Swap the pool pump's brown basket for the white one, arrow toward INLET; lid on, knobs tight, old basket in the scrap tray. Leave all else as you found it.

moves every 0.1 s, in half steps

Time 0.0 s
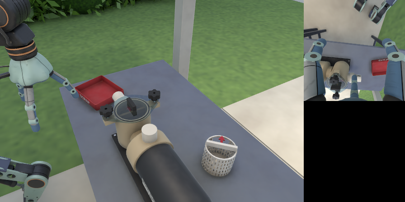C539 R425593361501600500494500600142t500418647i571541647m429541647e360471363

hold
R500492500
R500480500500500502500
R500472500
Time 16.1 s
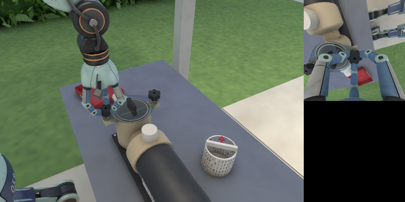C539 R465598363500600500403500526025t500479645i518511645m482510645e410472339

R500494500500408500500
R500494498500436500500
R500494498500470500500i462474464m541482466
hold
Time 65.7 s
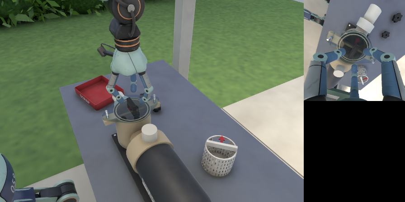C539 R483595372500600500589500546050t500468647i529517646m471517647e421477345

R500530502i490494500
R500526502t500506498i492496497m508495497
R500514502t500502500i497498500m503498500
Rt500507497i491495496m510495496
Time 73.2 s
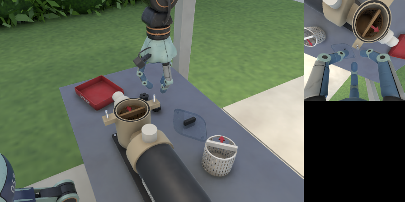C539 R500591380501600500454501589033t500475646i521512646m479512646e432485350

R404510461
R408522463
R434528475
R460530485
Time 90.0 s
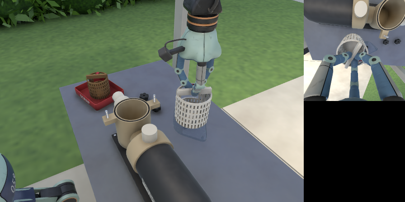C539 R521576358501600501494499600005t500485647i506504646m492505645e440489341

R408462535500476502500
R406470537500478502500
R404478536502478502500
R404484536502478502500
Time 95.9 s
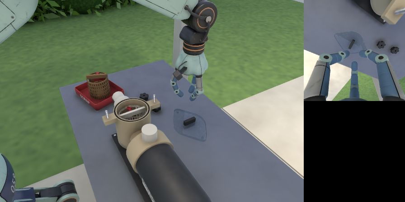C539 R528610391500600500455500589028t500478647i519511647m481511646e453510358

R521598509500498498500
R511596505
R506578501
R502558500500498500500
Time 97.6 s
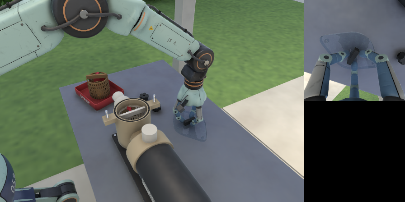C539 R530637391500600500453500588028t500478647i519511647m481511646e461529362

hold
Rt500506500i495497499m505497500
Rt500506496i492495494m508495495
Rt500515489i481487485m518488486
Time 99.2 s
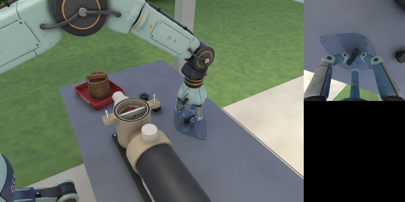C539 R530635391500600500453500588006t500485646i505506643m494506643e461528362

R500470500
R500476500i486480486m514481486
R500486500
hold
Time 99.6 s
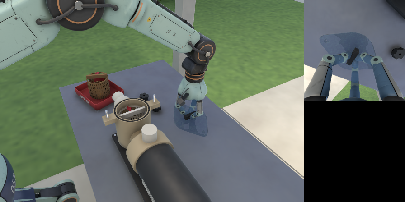C539 R530631391500600500453500588005t500484646i505506643m494506643e460525361

hold
R500468500500516500500t500527483i488480486m513481486
R498434498500534500500
R495406497500548500500m512481487
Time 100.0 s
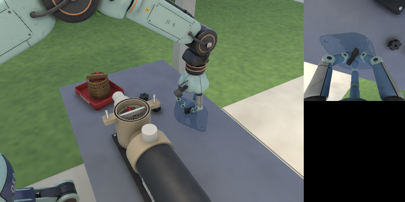C539 R530622391500600500469500595005t500484646i506506643m494506643e458521361

R487396495500556500500
R477390491500560500500t500527482i489479487m511480487
R467392484500562502500
R449404479500562502500
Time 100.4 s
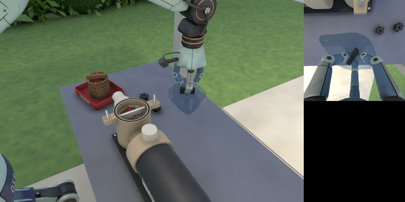C539 R524599389500600501514499599005t500484646i506505643m494505643e451506357

R432416473500562502500t500528482i490479488m510481488
R417438466500560502500
R406454461500560502500
R398472459500560502500i491479488m509480488
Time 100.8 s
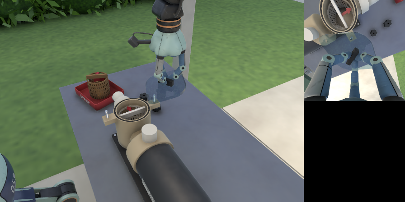C539 R506587381500600501556499583006t500484646i506505643m494505643e435488350

R398490459499560504500
R402506460499558504500
R412518464500554502500t500529481i492479489m508480489
R440528477500540502500
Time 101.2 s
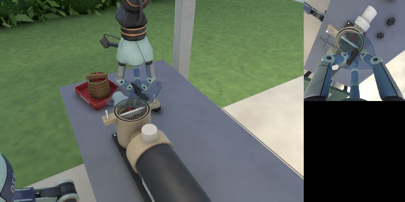C539 R487588374500600502583499555006t500484646i506505643m493505643e420477344

R470530487499524504500
R491520496500512502500
hold
hold
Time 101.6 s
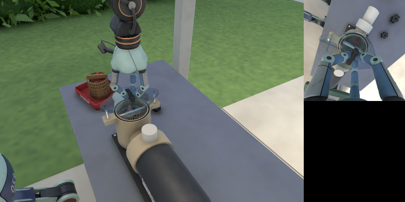C539 R483592372499600502589500545006t500484646i506505644m493505643e420476344

R500504500500498500500
R502510500500496500500
R502512500
R500510500
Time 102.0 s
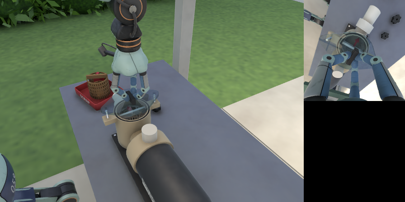C539 R483594372499600502588500547006t500484646i506505644m493505643e421477344

R500506500
hold
hold
hold
R500506500
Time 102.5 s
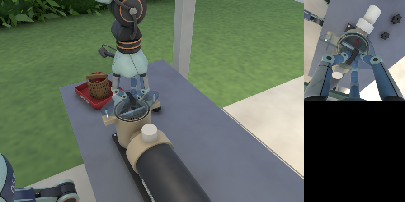C539 R483595372499600502588500547006t500484646i506505644m493505643e421477345

R500514502
R500518502t500530480i493479489
R500516500
R500516500
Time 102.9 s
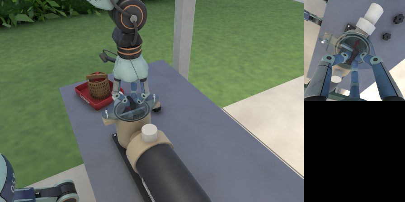C539 R483599373499600502588500547006t500484646i506505644m493505643e423479345

R500516500
hold
hold
R500502500500502500500t500523486i492487492m508487493
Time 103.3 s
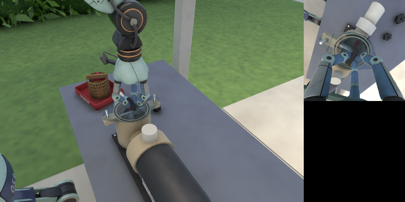C539 R483601373499600502588500547006t500484646i506505644m493505643e424479346

R500500500t500508496i498495498m502495498
Rt500499500i501500500m499500500
Rt500497500i503501500m497501500
Rt500496500i504502500m495502500
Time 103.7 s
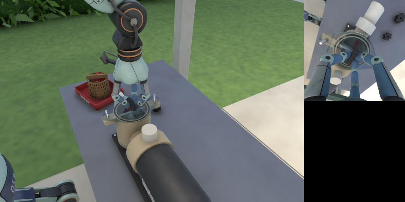C539 R484601373499600502589500546009t500481646i507506644m492506643e424479346

R498496498t500483500i521510502m481510502
R498478498500498500500t500482500i524512502m478511503
R500460502t500490500i517508502m484508502
R502454519500494500500t500499500m493503501
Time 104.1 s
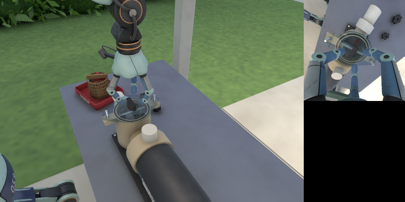C539 R483595373499600502588500547051t500465646i528517646m472516646e422478345

R504460538500490500500i501500501
R506476567498488500500
R507494590498486500500
R510510603500484500500
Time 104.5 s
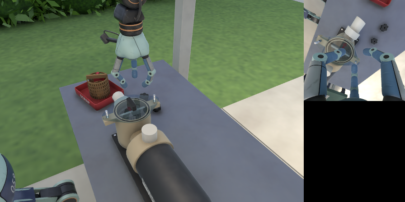C539 R485591389499600501583500556050t500467647i528517647m472516646e422479349

R510522605500484498500
R508534602500484498500
R509542598502484500500
R509552592502484500500
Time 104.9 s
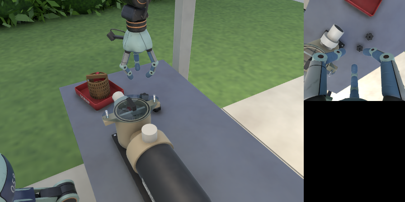C539 R487599411499600500576501565050t500467647i528517647m472516646e430488361

R508560584500484498500
R508574575500484498500
R507584563502484498500
R505592544502484498500
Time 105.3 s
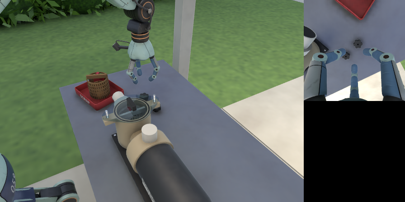C539 R488615426500600500567500574050t500467647i528517647m472516646e436502374

R502594527500484498500
R501584513500488500500
R501562504500490500500
R502530500
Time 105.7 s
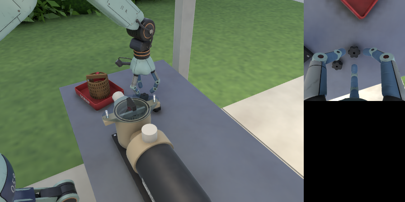C539 R488631429500600499560501580050t500467647i528517647m472516646e441513380

hold
hold
hold
R500514498
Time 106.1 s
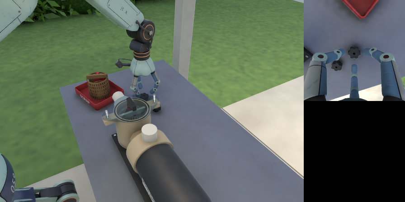C539 R488632429500600500560500580050t500467647i528517647m472516646e441514380

R502526498502502500500
R502528500
R500522500
R500514500
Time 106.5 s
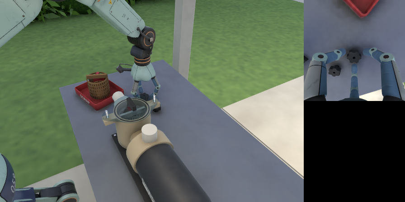C539 R488637429500600500561500579050t500467647i528517647m472516646e443517381

hold
hold
hold
Rt500512500i490494500m509495501
hold
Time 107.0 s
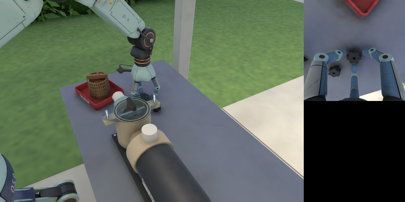C539 R488638429500600500561500579040t500473647i525514647m475515647e443517381

Rt500511500i490494500m510494500
Rt500505498i492495497m508496497
Rt500511495i485491492m515491492
Rt500518491i477487486m522487487
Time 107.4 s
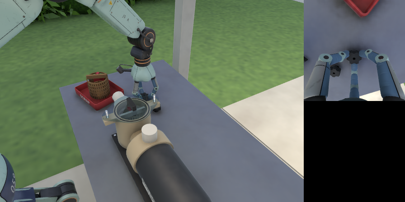C539 R488638429500600500561500579028t500478646i519511646m480511646e443517381

Rt500519491i477487486m522487487
Rm523487487
Rm523487486
Rt500519491i477487486m524487486
Rt500519490m524486485
Ri476486485
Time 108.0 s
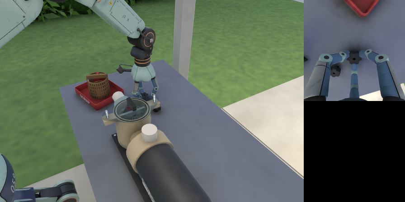C539 R488638429500600500561500579027t500479646i518511646m481511646e443517381

Rt500519490m525486485
hold
R500494500
R500482500
R500472500
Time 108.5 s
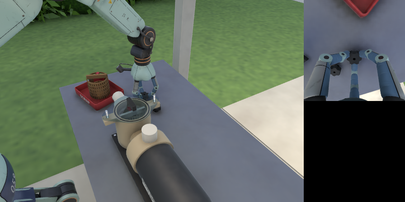C539 R488636429500600500561500579026t500480645i518510646m481511646e442516381

R500470500
R500478500
hold
hold
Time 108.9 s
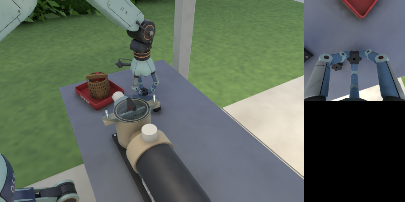C539 R488631429500600500561500579026t500480645i518510646m481511646e441513380

R500500500
hold
R500486498500486500500
R501462496500462500500m524485485
R503438484500438500500
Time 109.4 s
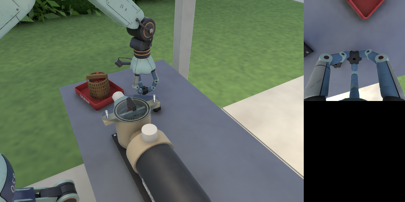C539 R489628428500600500550500587026t500480645i518510646m481511646e440511379

R505422466500418500500
R511418449500408500500
R514422437500404500500
R515430430500402502500
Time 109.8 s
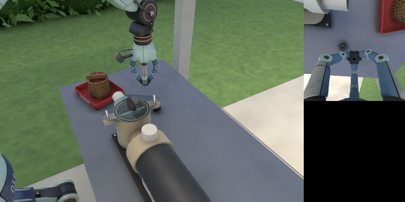C539 R491611418501600501487499599026t500480646i518510646m481511646e437499370

R514436425498402502500
R517442422498404500500
R518444418500402500500
R518450416500404502500
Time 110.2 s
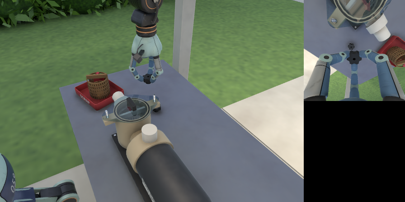C539 R494598401500600501424500565026t500480646i518510646m481511646e433489359

R519454414500404500500
R518466418500412500500
R517478422498422500500
R512498443498440500500
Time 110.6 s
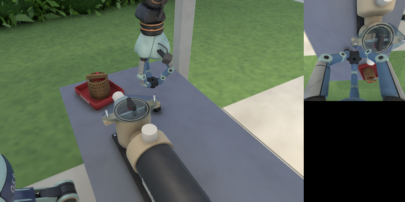C539 R498590383500600500400500505026t500480646i518510646m481511646e430484350

R506518475500458500500
R501522496500476500500
R500512502498490500500
hold
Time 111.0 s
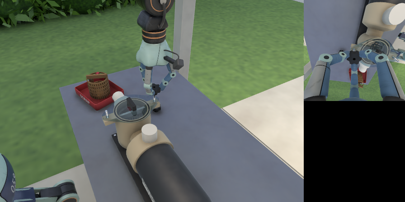C539 R499593380500600500401500484026t500480646i518510646m481511646e431484349

hold
R502500500500492500500
R502504500500486500500
R500510500500490500500
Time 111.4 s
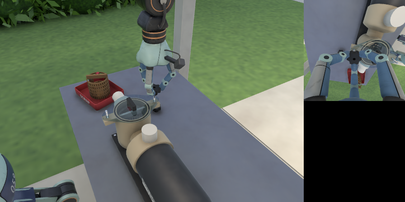C539 R499594380500600500402500478026t500480646i518510646m481511646e431485350

R500514500
hold
hold
hold
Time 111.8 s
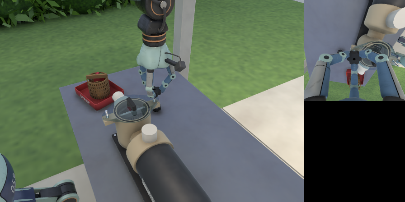C539 R499595380500600500403500477026t500480646i518510646m481511646e432485350

R498506500500498500500
R498512500
R500514500
R500512500
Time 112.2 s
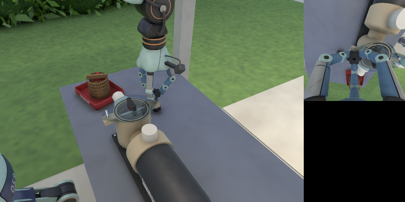C539 R499598380500600500403500476026t500480645i518511646m481511646e433486350

hold
hold
R498504502500516500500t500528483i466481473m534479473
R498504502500536500500t500532479i461478467m539476466
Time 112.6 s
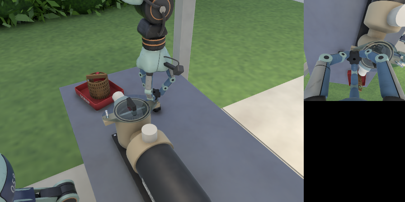C539 R499598380501600500401501484026t500480645i518510645m481511646e433486350

R498504502500570502500i460478466m539476466
R498502502500602502500
R498502502500618500500t500532479m539476466
R500502502500620500500
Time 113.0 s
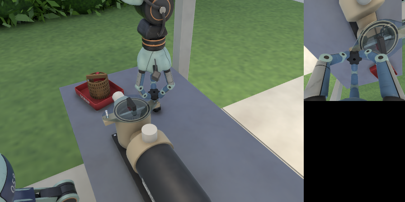C539 R499598380500600500417500555025t500480645i518509645m481511645e433486350

R500502502500620500500
R500502502500622500500
R500502502500622502500
R502502502500620502500
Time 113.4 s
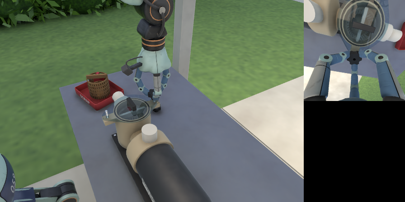C539 R499598380500600501481499598025t500480645i518509645m481511645e433486350

R502502502498620500500
R502502500498620500500
R502502500500622500500
R502502500500622500500i460480466m539475465
